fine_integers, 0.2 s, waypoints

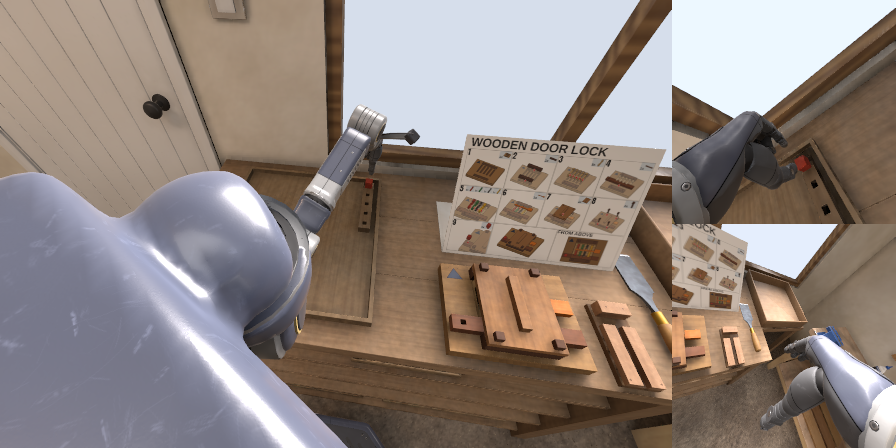R 530 -239 330, 0 0 -100, 100 0 0, 96, tips 15 -12 123, 21 106 124, 4 106 125, -13 107 122, -28 104 102. L 563 548 111, 5 3 -100, -73 -68 -5, 16, tips 15 -25 124, 15 -69 125, 6 -43 74, -10 -40 66, -21 -39 60. Base. Head 54 49. Camera 80 64 644, 38 52 -76, 81 -59 0
53033,-23859,33003,-22210,-22212,21,9600,1498,-1206,12306,2111,10565,12424,396,10633,12532,-1253,10669,12162,-2813,10437,10222,56320,54848,11084,-28431,12287,-501,1593,1507,-2502,12421,1511,-6866,12543,650,-4325,7431,-987,-4013,6639,-2133,-3893,6003,0,0,0,9403,8628

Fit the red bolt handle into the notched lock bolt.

53019,-23886,33005,-22195,-22198,19,9600,1492,-1201,12307,2112,10562,12425,393,10631,12533,-1256,10666,12164,-2815,10434,10224,56348,55332,8384,-28677,11661,-342,1599,1520,-2485,12401,1437,-6846,12537,644,-4323,7439,-989,-4014,6653,-2131,-3896,6000,-7,6,2,9374,8631
